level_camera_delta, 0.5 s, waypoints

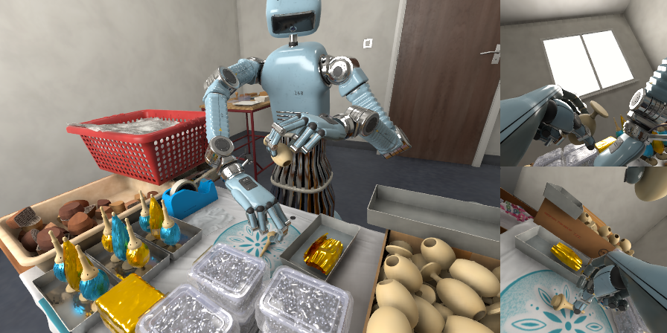R 20 390 489, 1 100 0, 65 -1 -76, 30, tips 16 66 127, 25 113 128, 6 112 127, -9 63 72, -21 61 63. L 59 191 521, -65 75 -10, 58 58 57, 39, tips 16 -63 128, 25 -117 128, 6 -119 128, -9 -64 58, -22 -63 51. Camera 444, -3 39 92, 100 7 0

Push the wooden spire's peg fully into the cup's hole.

R500537500500500500499t500501501i501500500m500500500r500500500l501500500 L500500500500500500485t501486498i499513498m500513498r500500500l501500500
